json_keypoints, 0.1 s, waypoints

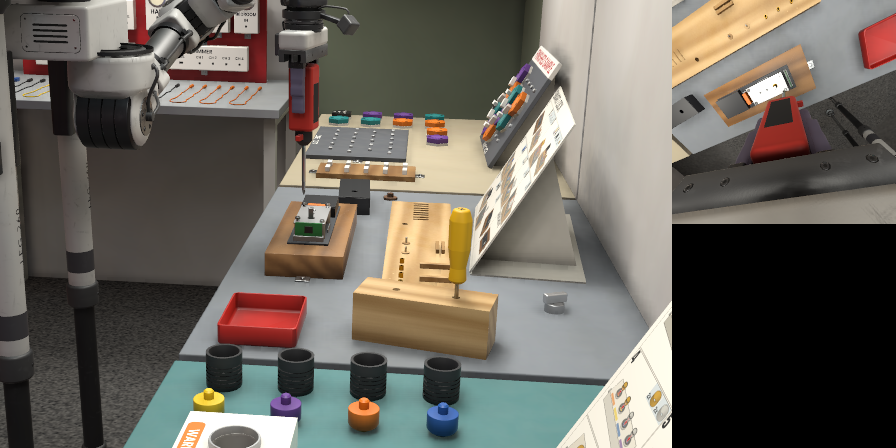R 532 94 1136, 1 1 -100, -21 -98 -1, 42. Base. Camera 719 -1506 1405, -8 96 -28, 100 9 2
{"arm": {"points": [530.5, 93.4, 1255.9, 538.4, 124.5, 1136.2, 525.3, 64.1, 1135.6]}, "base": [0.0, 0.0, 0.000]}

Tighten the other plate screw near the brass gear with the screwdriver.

{"arm": {"points": [523.9, 93.6, 1240.4, 531.1, 119.4, 1120.5, 518.9, 69.0, 1120.2]}, "base": [-0.2, -0.2, 0.000]}
